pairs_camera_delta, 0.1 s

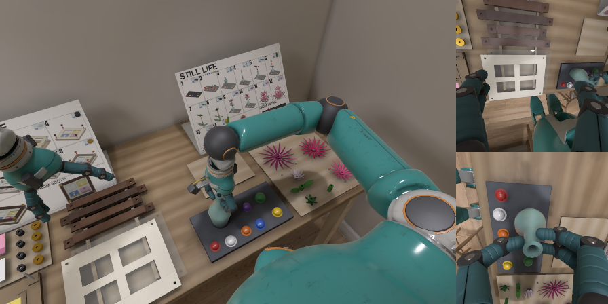R -24 130 727, -4 63 77, -58 -65 50, 15, tips 0 -18 129, 12 13 131, -12 14 131. L -326 90 572, 21 54 81, 85 -51 12, 126, tips 0 75 145, 12 -74 147, -12 -74 147. Base. Camera 750, -1 -66 -75

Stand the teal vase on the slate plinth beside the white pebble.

R: position x=+0 y=+0 z=+1 rotation rx=-0.1 ry=+0.0 rz=-0.1 grip=-14 thumb thumb_x=+0 thumb_y=+2 thumb_z=+0 index index_x=+0 index_y=-3 index_z=-1 middle middle_x=+0 middle_y=-3 middle_z=-2 | L: position x=+0 y=+0 z=+0 | base forward=+0 left=+0 turn_left=+0.0
